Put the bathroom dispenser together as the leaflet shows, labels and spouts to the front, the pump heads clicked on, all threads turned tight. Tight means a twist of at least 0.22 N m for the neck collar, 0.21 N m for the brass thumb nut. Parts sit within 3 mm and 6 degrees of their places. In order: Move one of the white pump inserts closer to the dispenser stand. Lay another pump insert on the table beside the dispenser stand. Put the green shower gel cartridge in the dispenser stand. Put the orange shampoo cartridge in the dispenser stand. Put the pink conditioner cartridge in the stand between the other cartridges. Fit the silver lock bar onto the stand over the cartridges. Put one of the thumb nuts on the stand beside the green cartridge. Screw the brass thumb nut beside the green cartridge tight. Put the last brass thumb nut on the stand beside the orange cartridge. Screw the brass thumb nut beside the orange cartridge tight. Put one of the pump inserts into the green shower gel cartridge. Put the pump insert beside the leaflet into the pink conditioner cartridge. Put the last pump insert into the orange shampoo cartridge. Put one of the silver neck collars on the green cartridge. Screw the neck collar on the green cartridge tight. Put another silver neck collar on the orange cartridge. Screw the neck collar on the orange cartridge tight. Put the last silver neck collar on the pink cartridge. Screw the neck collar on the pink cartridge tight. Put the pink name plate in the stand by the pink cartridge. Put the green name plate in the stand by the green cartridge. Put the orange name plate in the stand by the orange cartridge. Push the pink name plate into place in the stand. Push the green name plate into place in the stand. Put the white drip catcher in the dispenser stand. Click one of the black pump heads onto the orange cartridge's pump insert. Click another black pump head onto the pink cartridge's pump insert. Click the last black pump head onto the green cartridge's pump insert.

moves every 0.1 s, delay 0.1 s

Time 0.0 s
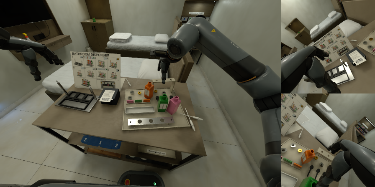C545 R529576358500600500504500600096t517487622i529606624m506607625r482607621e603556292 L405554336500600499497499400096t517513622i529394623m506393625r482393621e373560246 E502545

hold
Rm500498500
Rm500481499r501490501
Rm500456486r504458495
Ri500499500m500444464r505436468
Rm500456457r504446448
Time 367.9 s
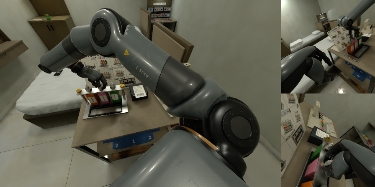C548 R438601354502600501600498491027t516525623i525569624m506568624r486543557e484522314 L343569286534594505485511402012t517474624i525433625m506456575r487460566e379549199 E462548

R501500500500495500500t500499500i500502500m500502500
R500500500500487500500t500499500i500502500m500502500
R500500500500476500500t500498500i500503500m500503500
R500499499500462500500t500496500i500503500m500504500e511472493
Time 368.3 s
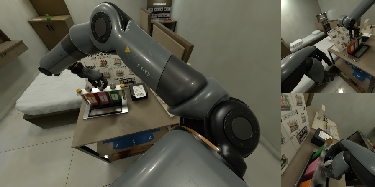C548 R438601354502600501600498507032t516523623i526571625m506571625r486543557e485520314 L343569286534594505485511402012t517474624i525433625m506456575r487460566e379549198 E462548

R501499499500451500500
R501499499500447500500r500499504
R502500499499446500500r500499505e534472507
R502500500499446500500i500501500r500499505e548485526
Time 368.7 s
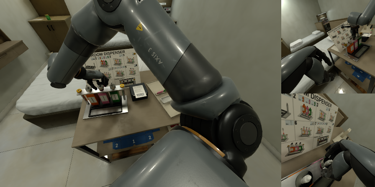C548 R439601355502600501569498572038t516519623i526574625m506574625r487542558e493507312 L343569286534594506485511402012t517474624i525433625m506456575r487460566e379549199 E462548

R501500500499446501500r500499505e557498537
R501500501499445501500r500499505e561508538
R501500501500445501500r500499504e562515534
R501500500500446501500e560520528
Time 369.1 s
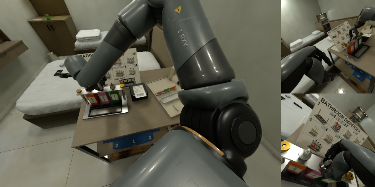C548 R439601354502600500492500600039t516519623i526575625m506574625r487541565e515505325 L343569286534594505485511402012t517474624i525433625m506456575r487460566e379549198 E462548

R501500500499447501500r500500501e556522521
R502500502499449501500
R502500503499452501500
R501500503499459500500
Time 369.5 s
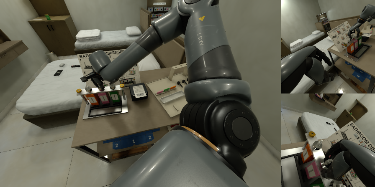C548 R439602353502600500423502563039t516519623i526575625m506574625r487540566e538512334 L343569286534594505485511402012t517474624i525433625m506456575r487460566e378549198 E462548

R500500503499468500500
R499500503499472501500e502504502
R499500502500473501500e507518509
R501501502500471500500e509532515
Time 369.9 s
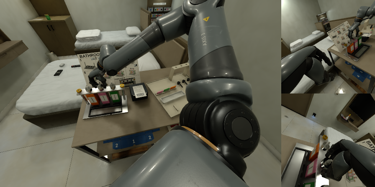C548 R439602354502600499402502518039t516519623i526575625m506574625r487540566e542513334 L343569286534594506485511402012t517474624i525433625m506456575r487460566e379549199 E462548

R502501502500469499500e507539516
R501500501500467500500e501542515
R500500500500462500500e491542513
R500499500499454500500
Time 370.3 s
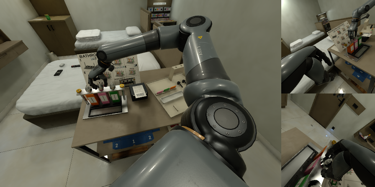C548 R439602354502600500404502470039t516519623i526575625m506574625r487540566e544529340 L343569286534594505485511402012t517474624i525433625m506456575r487460566e378549198 E462548

R499499500499447500500
R498499500500445500500
R498500500500445499500e442514494
R498500500500445499500
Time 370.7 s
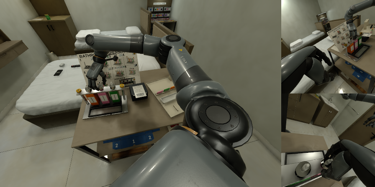C548 R439601354502600499454500411039t516519623i526575625m506574625r487540566e529542343 L343568286534594505485511402012t517474624i525433625m506456575r487460566e379549198 E462548

R498499500501445500500e439502482
R499499499501445499500
R499498499501447499500e451499476
R499500499502452499500e460484476
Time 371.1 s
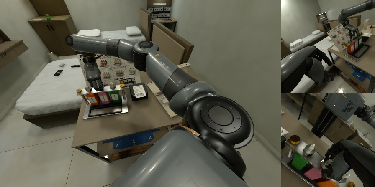C548 R439602354501600499534498406039t516519623i526575625m506574625r487540566e505545336 L343569286534594505485511402012t517474624i525433625m506456575r487460566e379549198 E462548

R499498500502457499500e469474475
R500497501502461499500e481479482
R500498501501465500500
R500499501501478500500
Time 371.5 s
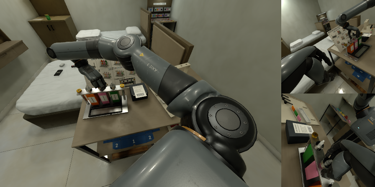C548 R439601354502600500583498445039t516519623i526575625m506574625r487540566e492538328 L343569286534594505485511402012t517474624i525433625m506456575r487460566e379549199 E462548

R500500501501492500500
hold
hold
R499499499500501500500t501502500i500499500m500498500
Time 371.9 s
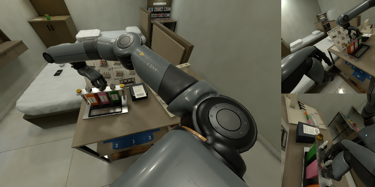C548 R438601354502600501590499456039t516519623i526575625m506574625r487540566e492537327 L343569286534594505485511402012t517474624i525433625m506456575r487460566e379549198 E462548

R499499498500502501500t501505500i500495500m500495500
R499499499500502501500m500495500
R500499500500502500500t500504500i500495500m500495500
R500500500500503500500t500504500i500501500m500495500
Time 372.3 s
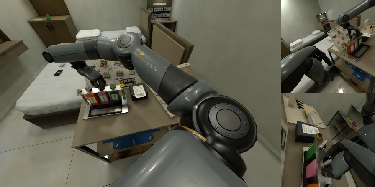C548 R438601354501600501589499454031t517523623i526571625m506570625r487540566e492537327 L343569286534594505485511402012t517474624i525433625m506456575r487460566e379549198 E462548

R500500500500505500500t500499500i500499500m500499500
R500500500500513500500t501506499i500496499m500497499r500500499e499501499
R500500500500523500500t501511497i499493498m500495497r500500497
R501500501500537500500t501511498i500495499m500495498
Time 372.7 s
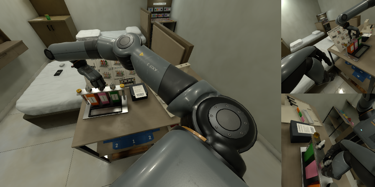C548 R438601354502600501581499441029t517524623i526570625m506569625r487540566e491537327 L343569286534594505485511402012t517474624i525433625m506456575r487460566e379549199 E462548

R502500501500549500500t501512497i500495499m500495498r500500497e518497513
R502500501500554500500i500494499m500495498r500500497
R502500500500554500500t502514497i499493499m500494498
R502500500500554501500t503515496i499492498m500492497r500500497e558497527
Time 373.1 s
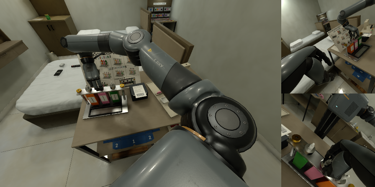C548 R438601354503600501521501402027t516525623i526570624m506568624r487541562e499536332 L343569286534594505485511402012t517474624i525433625m506456575r487460566e379549198 E462548

R501499500500555501500t503516496r500500497e565500524
R502499500500555501500i499492498e565497516
R502499500500555501500m500493498r500501497
R501499499500554501500
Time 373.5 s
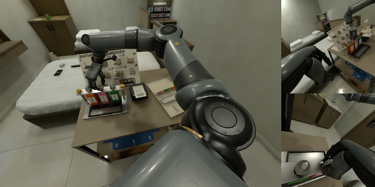C548 R439602354503600500441502419026t517526623i526569624m506568624r487541559e524535341 L343569286534594505485511402012t517474624i525433625m506456575r487460566e379549198 E462548

R501500499501552501500e537470492
R501500499501544501500
R501499498501536501500r500501499e511466486
R500500498501533501500
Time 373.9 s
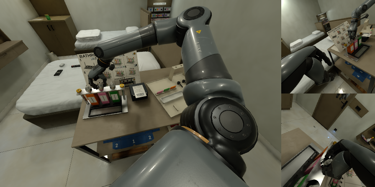C548 R439602354502600499402502478026t517526623i526569624m506568624r487541557e540524339 L343568286534594505485511402012t517474624i525433625m506456575r487460566e379549199 E462548

R500500498500529501500
R500499498500522501500e481461477
R499499499501518500500e475463475
R500499500501518499500e481474480
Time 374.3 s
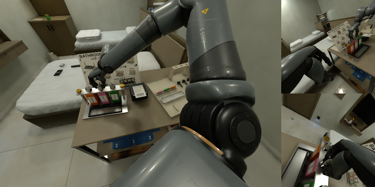C548 R439602354501600499402501518026t517526623i526569624m506568624r486542556e537507331 L343568286534594505485511402012t517474624i525433625m506456575r487460566e378549198 E462548

R501500499500518500500
R501500499499518501500e512510509
R501500500499524500500e517521517
R500500500500538500500e512529520
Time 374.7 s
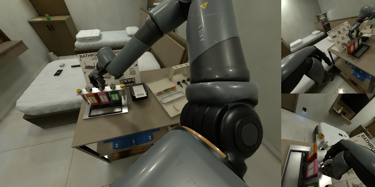C548 R439602353501600499411502545026t516526623i526569624m506568624r486542556e534503328 L343569286534594505485511402012t517474624i525433625m506456575r487460566e379549198 E462548

R499499500501550500500e496526516
R499499500501555500500
R498499499501555500500
R498499499501555500500e452498491
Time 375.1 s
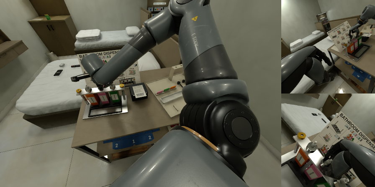C548 R439602353501600500464500593026t517526623i526569624m506568624r486542556e532512334 L343568286534594505485511402012t517474624i525433625m506456575r487460566e379549198 E462548

R499499499500555500500
R499499499500555500500e452506488
R500499499500555499500
R500499499500555499500e457512485
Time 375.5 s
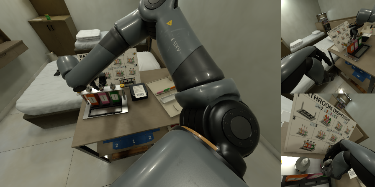C548 R438602354500600501545499589026t517526623i526569624m506568624r486542556e512514330 L343569286534594505485511402012t517474624i525433625m506456575r487460566e379549198 E462548

R499499499499555500500
R499500499499555500500e465519486
R500500499499551499500e465513479
R500500498499543499500e465506472
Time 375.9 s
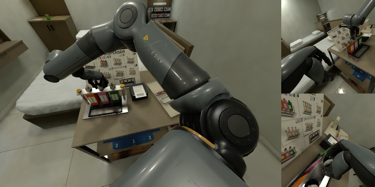C548 R438602354501600501596499527026t517526623i526569624m506568624r486542556e496521324 L343569286534594505485511402012t517474624i525433625m506456575r487460566e379549198 E462548

R499500498500531500500e470503471
R498499499500515501500
hold
hold
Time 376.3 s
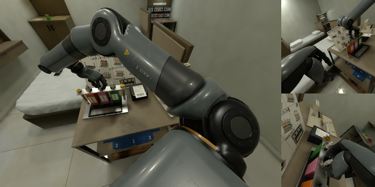C548 R438601354501600501599499490026t517526623i526570624m506568624r486542556e485522315 L343569286534594505485511402012t517474624i525433625m506456575r487460566e379549199 E462548

hold
hold
hold
R500499500500499500500t502509498i500495499m500496499
